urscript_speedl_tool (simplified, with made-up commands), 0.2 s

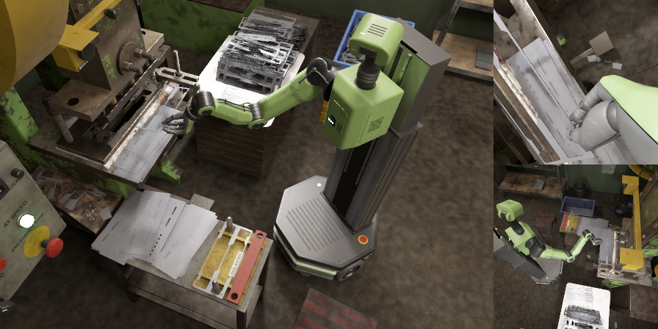R -300 1113 1046, -97 24 3, 24 96 14, 0, tips 17 42 123, 21 53 126, 4 51 123, -12 47 120. Base. Camera 1978, 1 79 61, 100 -1 0

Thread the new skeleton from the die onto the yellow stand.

speedl(in_tool([0.000, 0.000, 0.000, 0.00, 0.00, 0.00]), a=5)
rq_move(255)
set_thumb([0.000, 0.000, 0.000])
set_index([0.000, 0.000, 0.000])
set_middle([0.000, 0.000, 0.000])
set_ring([0.000, 0.000, 0.000])
set_base([0.000, 0.000, 0.00])
